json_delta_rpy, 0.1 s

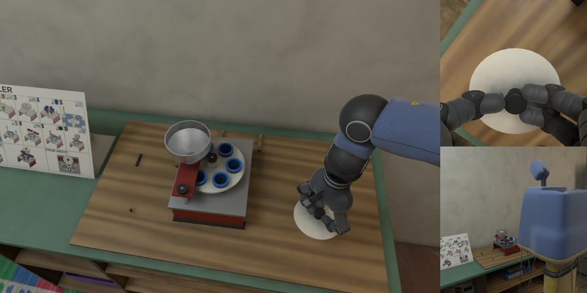R 512 -430 131, 1 0 -100, 87 50 0, 17, tips 0 -21 158, 15 18 160, -15 18 160. Camera 141 -215 907, 61 6 -79, 4 -100 -4

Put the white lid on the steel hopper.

{"arm": {"position": {"x": 7.9, "y": 18.6, "z": 13.1}, "grip": 0.01}}
